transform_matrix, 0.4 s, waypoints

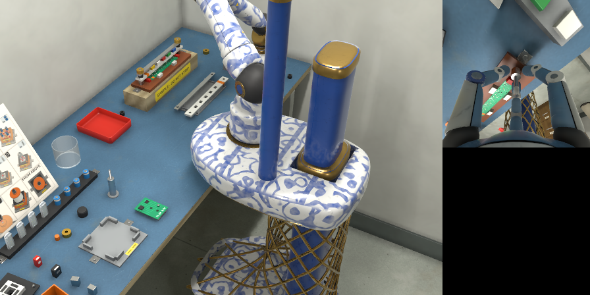R 227 -403 40, -2 -1 -100, -99 -14 2, 26, tips 0 -21 147, 18 11 146, -18 11 146. Base. Camera -530 1265 1275, 37 -67 -64, -87 -48 0
matrix: 0.138 -0.990 -0.017 0.227 -0.990 -0.138 -0.005 -0.403 0.003 0.018 -1.000 0.040; gripper: 0.026; thumb: 0.000 -0.021 0.147; index: 0.018 0.011 0.146; middle: -0.018 0.011 0.146
base: 0.000 0.000 0.000

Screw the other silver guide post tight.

matrix: 0.888 -0.460 -0.003 0.227 -0.460 -0.888 0.003 -0.403 -0.004 -0.001 -1.000 0.042; gripper: 0.027; index: 0.019 0.011 0.146; middle: -0.019 0.011 0.146
base: 0.000 0.000 0.001
